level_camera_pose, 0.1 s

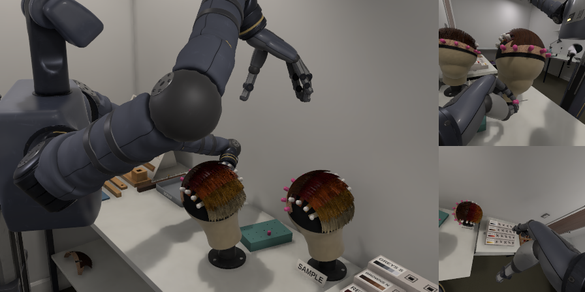R 115 230 897, 0 100 0, 98 0 21, 96, tips 15 -12 123, 21 106 124, 4 106 125, -13 107 122, -28 104 102. L -5 694 1362, -52 67 -52, -45 30 84, 0, tips 15 -35 124, 16 -57 125, 6 -45 63, -10 -43 55, -22 -42 51. Base. Camera 849, 1 36 93, 100 -3 0
R529558474500600500598500521096t500500500i500500500m500500500r500500500l500500500 L499674590448567448455530584000t500500500i500500500m500500500r500500500l500500500 B500500500

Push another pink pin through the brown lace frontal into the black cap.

L494672590441556442447526580000t501486495i502513495
